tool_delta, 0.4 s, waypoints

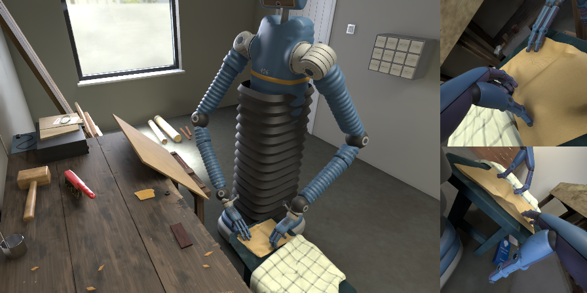R 118 1243 1231, 15 97 -18, 49 -23 -84, 116, tips 16 -20 141, 26 153 119, 4 172 118, -17 157 118. L 333 1187 1106, -1 100 -1, 81 1 58, 76, tips 15 4 142, 23 -87 142, 6 -87 143, -10 -87 137. Camera 1569, 0 48 88, 100 -1 0

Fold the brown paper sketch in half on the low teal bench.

R499499500500500500500t500500500i500499501m500500500r500498501 L500500509500501500499t500500500i500500500m500501500r500500500
